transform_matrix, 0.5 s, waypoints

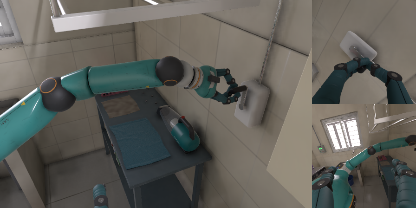R 302 -98 1379, -8 99 -7, 99 7 -11, 126, tips 0 -75 146, 12 74 147, -12 74 147. L 818 187 1270, 90 -2 -44, 37 57 73, 0, tips 0 11 144, 12 4 141, -12 -15 146. Camera 374 -279 1634, 32 76 -56, 92 -39 -2
right matrix: 0.109 0.991 -0.078 0.302 0.078 0.069 0.995 -0.098 0.991 -0.114 -0.070 1.379; gripper: 0.126; thumb: 0.000 -0.075 0.146; index: 0.012 0.074 0.147; middle: -0.012 0.074 0.147
left matrix: -0.232 0.374 0.898 0.818 0.824 0.567 -0.023 0.187 -0.518 0.734 -0.439 1.270; gripper: 0.000; thumb: 0.000 0.011 0.144; index: 0.012 0.004 0.141; middle: -0.012 -0.015 0.146

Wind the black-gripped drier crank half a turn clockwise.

right matrix: 0.108 0.991 -0.077 0.302 0.078 0.069 0.995 -0.098 0.991 -0.114 -0.070 1.379
left matrix: -0.095 0.427 0.899 0.819 0.962 0.271 -0.027 0.143 -0.256 0.863 -0.437 1.261; thumb: 0.000 -0.011 0.131; index: 0.012 0.010 0.138; middle: -0.012 0.005 0.137
